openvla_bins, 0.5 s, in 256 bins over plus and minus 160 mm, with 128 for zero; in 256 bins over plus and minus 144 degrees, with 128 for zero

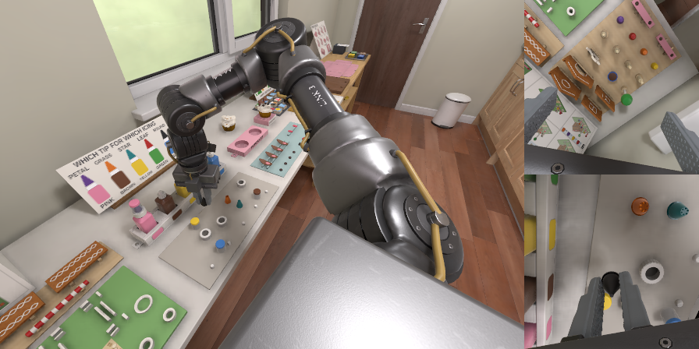R -172 75 634, 0 75 67, 100 6 -7, 18. L -490 239 64, 0 75 66, 15 65 -74, 110. Base. Camera 553, 0 -75 -67

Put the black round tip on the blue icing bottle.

122 34 160 128 128 128 30 128 128 128 128 128 128 255 128 128 128
